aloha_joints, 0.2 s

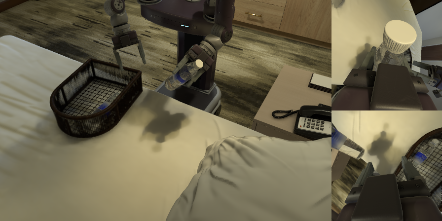R joints -18 43 -6 100 44 30 -64, 526 47 259, 20 43 -88, 73 -66 -16, 82. L joints 27 34 5 131 -51 -52 55, 505 258 261, 80 -29 -53, 13 -78 62, 59. Torso joints 537. Camera 1276 675 912, -62 -39 -68, -53 85 -1
[0.463, 0.598, 0.089, 2.287, -0.897, -0.902, 0.969, 0.62, -0.319, 0.756, -0.113, 1.752, 0.773, 0.518, -1.115, 0.87, 0.537]

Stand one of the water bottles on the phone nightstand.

[0.497, 0.551, 0.123, 2.329, -0.734, -0.865, 0.798, 0.53, -0.312, 0.775, -0.108, 1.757, 0.650, 0.435, -0.884, 0.83, 0.537]
